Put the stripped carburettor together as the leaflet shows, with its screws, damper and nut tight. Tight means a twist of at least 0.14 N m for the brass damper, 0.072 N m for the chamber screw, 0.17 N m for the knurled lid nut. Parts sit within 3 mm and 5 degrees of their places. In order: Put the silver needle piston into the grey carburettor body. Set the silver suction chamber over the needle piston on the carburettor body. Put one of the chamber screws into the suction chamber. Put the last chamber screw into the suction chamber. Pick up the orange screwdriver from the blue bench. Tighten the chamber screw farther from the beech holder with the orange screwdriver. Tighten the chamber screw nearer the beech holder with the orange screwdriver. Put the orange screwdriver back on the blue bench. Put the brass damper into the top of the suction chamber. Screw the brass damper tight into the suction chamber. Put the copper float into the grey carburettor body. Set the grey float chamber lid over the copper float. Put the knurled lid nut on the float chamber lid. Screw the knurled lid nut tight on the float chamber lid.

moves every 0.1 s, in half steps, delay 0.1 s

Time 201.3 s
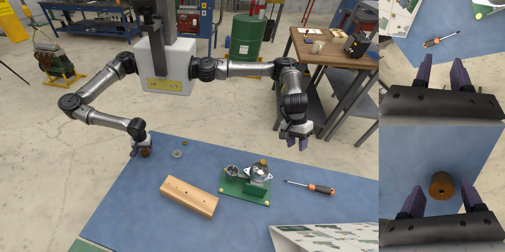C544 R436692400500600500400500497066e359629421 L605639359525591466453542577036e616604454

R500500500500500500475
hold
hold
hold
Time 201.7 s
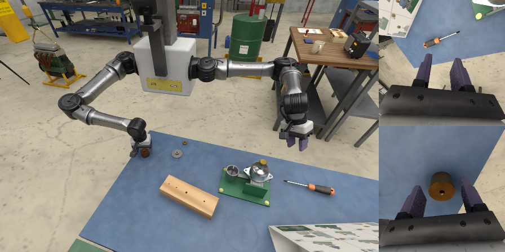C544 R436693400500600500400500497063e359629421 L605639359525591465453542577036e616604454

hold
hold
R499496498
R499484498
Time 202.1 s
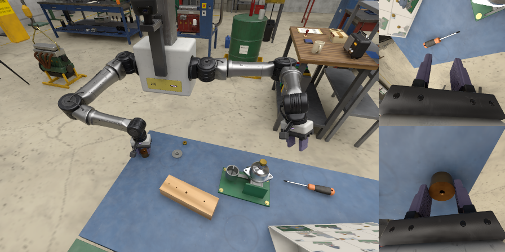C544 R436693400500600500400500497044e359629421 L605639359525591465453542577036e616604454

R500470500
R500456500
R500450500
R500466500
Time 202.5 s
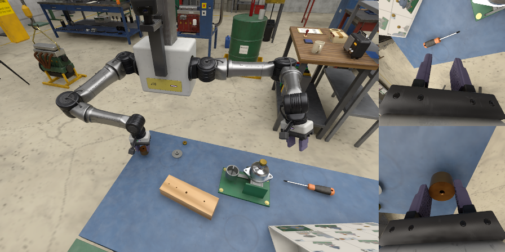C544 R436685400500600500400500497044e358626420 L605639359525591465453542577036e616604454

hold
hold
hold
hold
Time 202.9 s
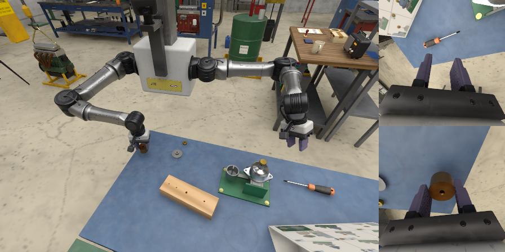C544 R436683400500600500400500497044e358624420 L605639359525591466453542577036e616604454

R500480500
R500464500
R499472498
R500490500
hold
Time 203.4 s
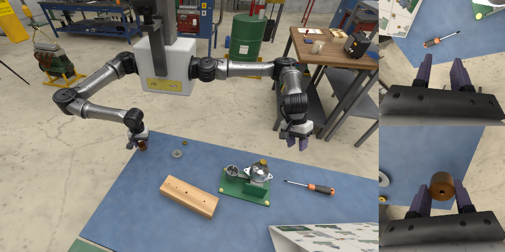C544 R436678400500600500400500497044e358621420 L605639359525591465453542577036e616604454

R500500500
hold
B500500506
B500500516
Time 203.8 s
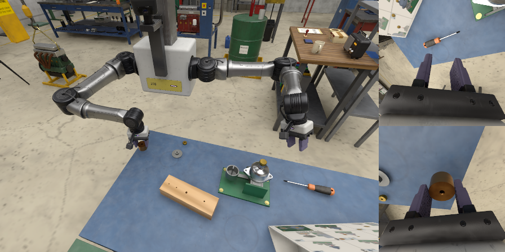C544 R436678400500600500400500497044e358621420 L605639359525591466452542577036e616604454

B500500529
B500500540
B500500550
B500500559
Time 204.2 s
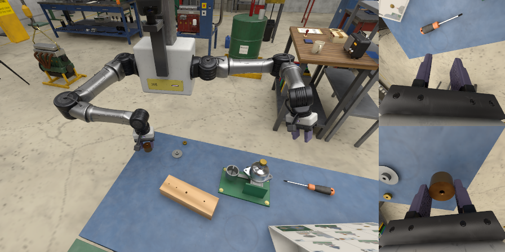C544 R445678397500600500401500488044e364621412 L617639373528591468445542572036e618604465

B500500567
B500500572
B500500577
B500500579
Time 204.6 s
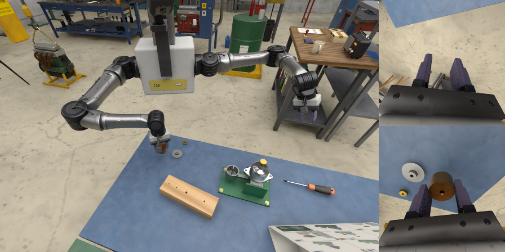C544 R465678394500600500405500468044e381621393 L638639405534590474432542560036e621604494

B500500580
B500500578
B500500575
B500500569
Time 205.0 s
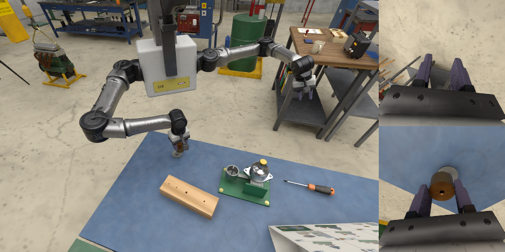C544 R488678396500600500415500447044e407621375 L654639447539590483420543542036e616604530

B500500563
B500500555
B500500546
B500500535
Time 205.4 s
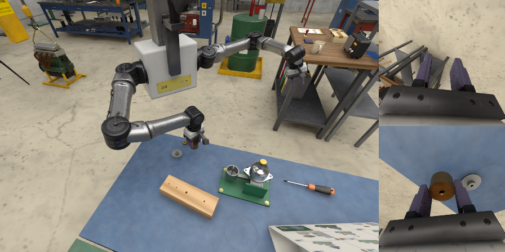C544 R505678401500600500426500432044e431621366 L659639481541590490414542527036e607604557

B500500523
B500500511
hold
hold
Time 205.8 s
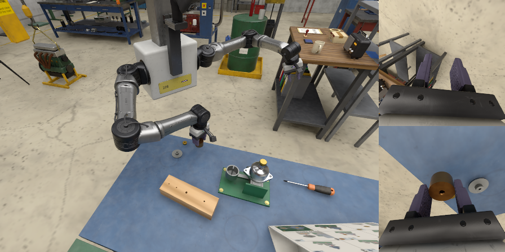C544 R511678404500600500430500428044e440621363 L660639492542591492412542522036e602604568

hold
hold
R513482486
R524462470500502500500
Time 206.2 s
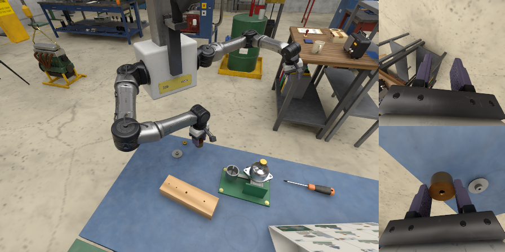C544 R511677403500600500430500428044e440621363 L660639492542591492412542522036e602604567

R540446452
R549442440500502500500
R554446433500504500500
R558454428
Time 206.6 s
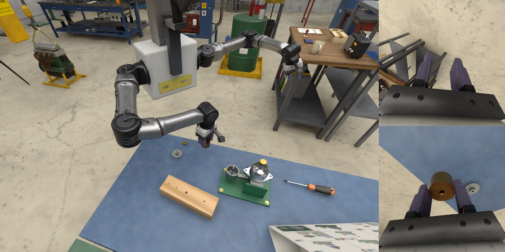C544 R520666393500600500429500429044e443615363 L660639492542591493412542522036e602604567

R561464426499504498500
R563472425
R564484422500502500500
R565490419500502500500
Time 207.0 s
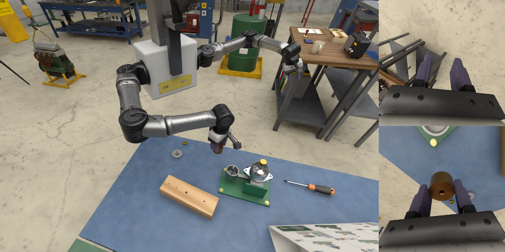C544 R533659377500600500427500431044e450611365 L660639492542591493412542522036e602604567

R562494423499504498500
R557498431
R540516452497502499500
R520530475
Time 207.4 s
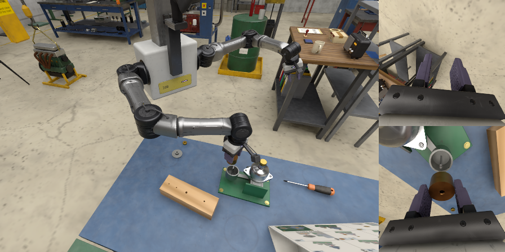C544 R545658361500600501426501433044e463610370 L660639492542591493412542522036e602604567

R507526492
hold
hold
hold
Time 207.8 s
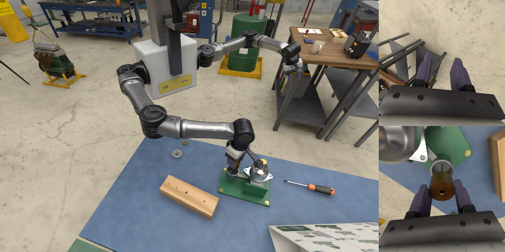C544 R547662360500600500426500433044e466613372 L660639492542591493412542522036e602604567

R500512500
R500524500
R500534500
R500536500
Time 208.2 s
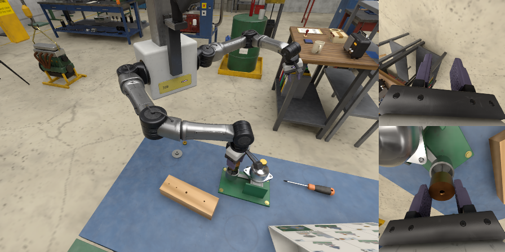C544 R547665359500600500426500433044e466614372 L660639492542591493412542522036e602604567

R500540500
R500540500
R500536500
R500530500
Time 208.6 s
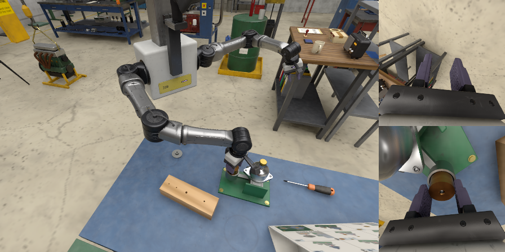C544 R547674359500600500426500433044e467618372 L660639492542591493412542522036e602604567

R500524500
R500518500
hold
hold
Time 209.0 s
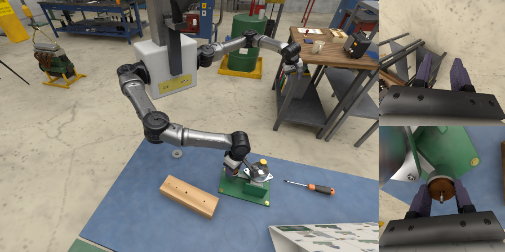C544 R547678359500600500426500433044e467621373 L660639492542591493412542522036e602604567

hold
R500500500500502500507
hold
hold
hold
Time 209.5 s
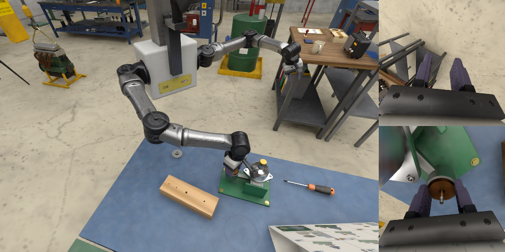C544 R547678359500600500425500433050e467621373 L660639492542591493412542522036e602604567

hold
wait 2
R499472498 L485500474499502503508
R492446498 L471500445499502505500
R465438483495504499500 L458500418499504505500
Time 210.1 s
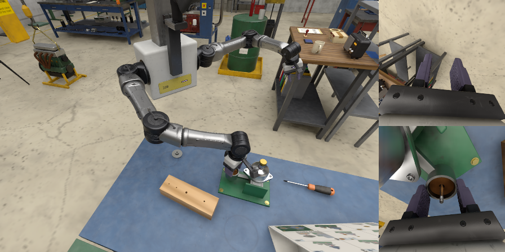C544 R547677360500600500425500433051e467620372 L659639491541591492412542523036e602604566

R434446469489510497500 L450502404498504508500
R411454461485512495500 L444504401498504508500
R406460459487514494500 L444502401498504508500
R406462459487514494500 L445500400498504508500
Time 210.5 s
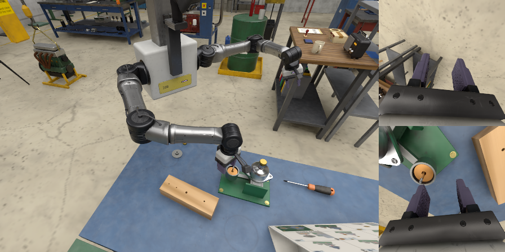C544 R535665354503600493422498438051e452613366 L649640471536593490411537524044e609609554

R406462459487514494500 L444500401498504508500
R406462459487512494500e399470488 L437500405496506509500
R404462460487512494500 L431502411496506509500e517516417
R406462459486514492500 L423500417498504508500e513512421
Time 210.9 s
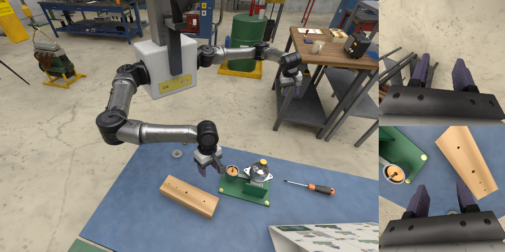C544 R515657345507598483416496446051e430608361 L636640450530594487409532527044e615615536

R406462459486514492500 L417500423498504508500e509508423
R406464459487512494500 L412502430496506509500
R406462459488512491500 L406502436496506509500
R406460459488512491500 L403500443496504509500
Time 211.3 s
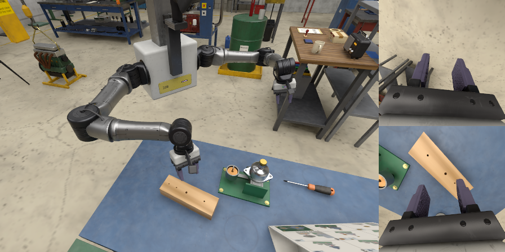C544 R495648337510595472411496455051e409604362 L619640434523596483408527529044e618617520

R408462460488512491500 L400500446498504508500
R422468468489510493500 L400500449498506508500
R440476475492508493500 L398500450498506508500
R467486487 L398500450496504509500
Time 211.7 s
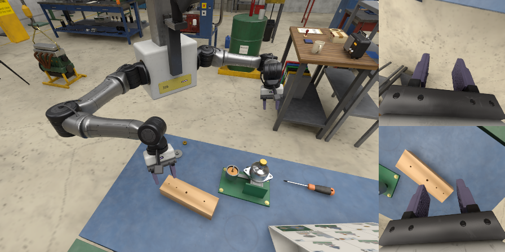C544 R476641328514592463407499463051e390603367 L598640422517597481408523532044e617620504

R490496494 L398500450496504509500e481502419
L400500449496506509500e481482423
Re500494500 L400500449496506509500e476484422
L396500451496504509500
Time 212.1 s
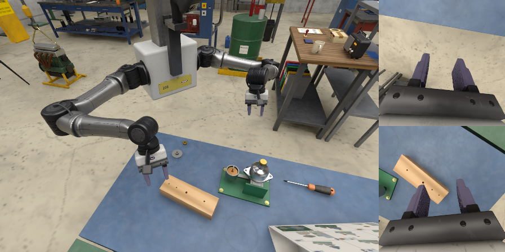C544 R471639327515591461406500465051e387603369 L576640411510597478408518535044e613620487

L395504454496504509500
L394512459496506509500
L394518468496506509500
L393528478496504509500
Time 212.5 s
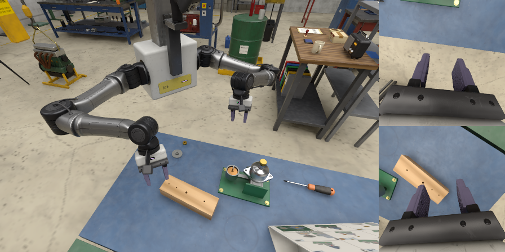C544 R471639326515591461406500465051e387602369 L554641401503597475408513538044e606621469

L393536485495504507500
L395542493495506507500
L398548503496506509500
L402552510496506509500
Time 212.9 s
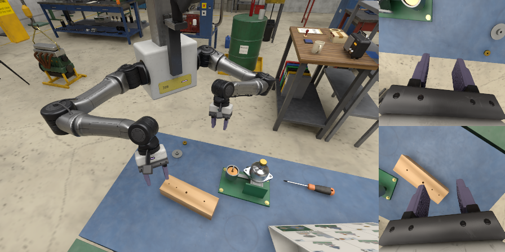C544 R471639327515591461406500465051e387602369 L531648397497596472409509540044e596627456

L402556514495504507500
L403556516495504507500
L403556516496506509500
L405556515496506509500
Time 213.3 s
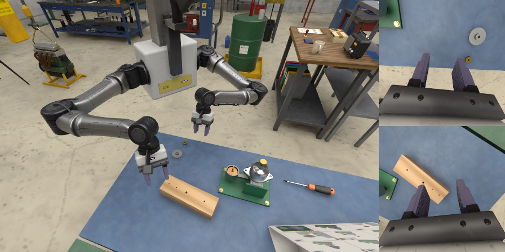C544 R472639327515591461406500465051e387602369 L510660400490595469410505543044e586637449

L405558515495504507500
L410558512495504507500
L422558508497504506500
L450556496498502504500
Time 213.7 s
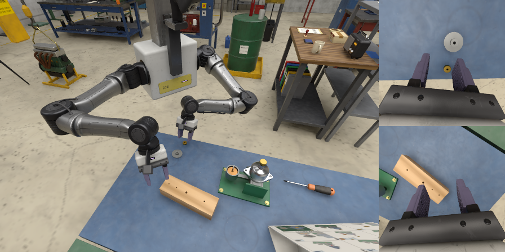C544 R471639327515591461406500465051e387602369 L490672403484593467411501546044e573647444

L473550490
L491530492
L498510497
hold
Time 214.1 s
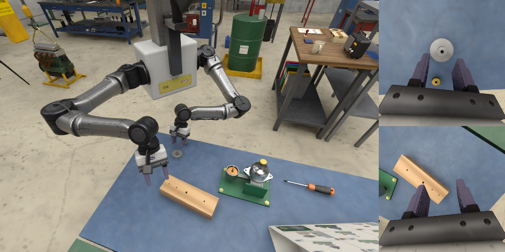C544 R472639327515591461406500465051e387602369 L482682402482592466412500547044e567653443

hold
hold
L494520494
L489540485
L487548482
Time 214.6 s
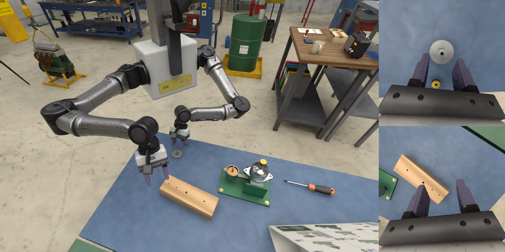C544 R472639327515591461406500465051e387602369 L482685400482592466412500547044e566654443

L488546484
L493538488
L495526491
L497512495
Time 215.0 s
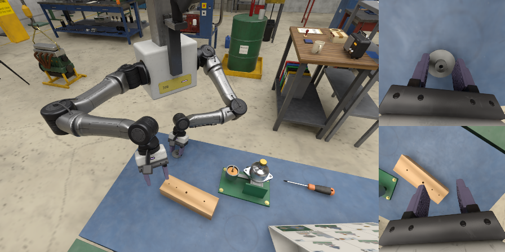C544 R471639327515591461406500465051e387602369 L480694397482592466412500547044e563658444

L499504498
hold
L502500499500500500470
hold
hold
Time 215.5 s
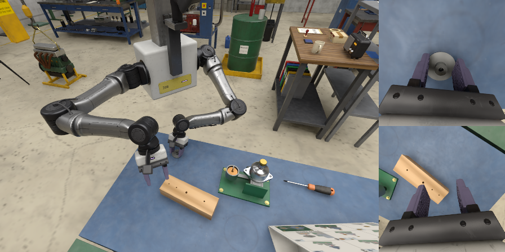C544 R472639327515591461406500465051e387602369 L479695397482592466412500547043e563659444

L500500500
hold
hold
L500498500
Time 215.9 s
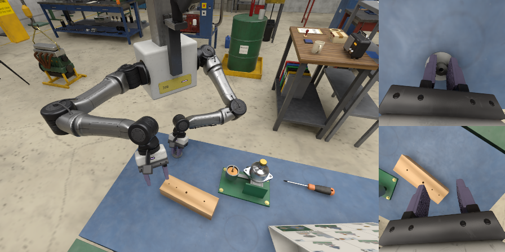C544 R472639327515591461406500465051e387602369 L479695397482592466412500547021e563659444

L500486500
L500468500
L500454500
L500450500
L500466500
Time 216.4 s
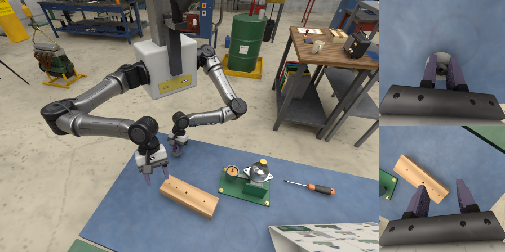C544 R472639327515591461406500465051e387602369 L479689397482592466412500547021e563656443

hold
hold
hold
L515482489500496500500
